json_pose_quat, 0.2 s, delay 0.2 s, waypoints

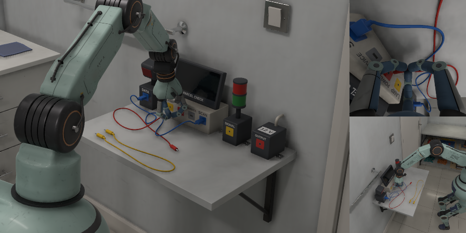R 629 65 822, 16 -2 -99, -37 93 -8, 4, tips 0 -10 133, 8 5 132, -9 6 134. Base. Camera -916 -806 1666, 79 44 -43, 49 -87 1
{"arm": {"position": [0.629, 0.065, 0.822], "rotation": [0.076, -0.191, 0.978, -0.027], "gripper": 0.004, "thumb": [0.000, -0.010, 0.133], "index": [0.008, 0.005, 0.132], "middle": [-0.009, 0.006, 0.134]}, "base": [0.000, 0.000, 0.000]}

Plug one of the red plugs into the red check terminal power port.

{"arm": {"position": [0.632, 0.064, 0.822], "rotation": [0.065, -0.195, 0.978, -0.022], "gripper": 0.000, "thumb": [0.000, -0.009, 0.132], "index": [0.006, 0.004, 0.132], "middle": [-0.007, 0.004, 0.132]}, "base": [0.001, 0.000, 0.000]}
